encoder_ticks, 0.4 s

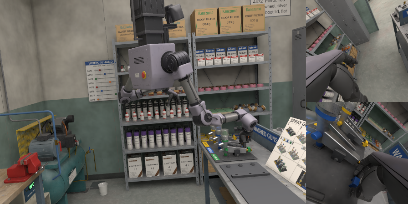R joints 12 10 77 41 -69 -60, 499 -258 33, -1 0 -100, 61 79 0, 33, tips 15 23 125, 23 71 126, 5 71 125, -11 40 66, -27 38 59. L joints -16 48 137 28 -76 34, 400 363 282, 0 0 -100, -100 0 0, 96, tips 15 12 123, 26 -105 124, 5 -106 125, -16 -106 122, -40 -102 103. Torso joints 655. Base. Camera -787 -1333 583, 50 86 -13, 86 -51 -8
2188,2157,2926,2511,1257,1363,33,15,23,125,23,71,126,5,71,125,-11,40,66,-27,38,59,1870,2591,3607,2362,1184,2434,96,15,12,123,26,-105,124,5,-106,125,-16,-106,122,-40,-102,103,655,0,0,2048

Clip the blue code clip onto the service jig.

2187,2157,2926,2515,1262,1360,27,15,27,125,22,66,126,5,68,125,-12,41,65,-28,38,59,1870,2591,3607,2362,1184,2434,96,15,12,123,26,-105,124,5,-106,125,-16,-106,122,-40,-102,103,655,0,0,2048
